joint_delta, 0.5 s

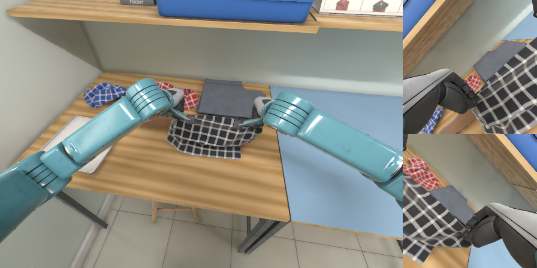R joints 68 28 -67 108 21 -86 67, 571 -96 928, 19 0 -98, 98 0 19, 0, tips 16 43 123, 21 56 125, 5 55 124. L joints 52 29 -46 111 16 -86 50, 573 149 929, 20 1 -98, -98 0 -20, 0, tips 16 -41 123, 20 -56 125, 4 -55 124. Torso joints 279. Base. Head 9 49. Camera 156 12 1332, 65 10 -75, 15 -99 0

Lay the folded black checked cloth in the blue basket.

R491497496498496500503500t501516492i499486494m500496498 L483509502510503504505500t502481492i500514494m501506498 B500500500
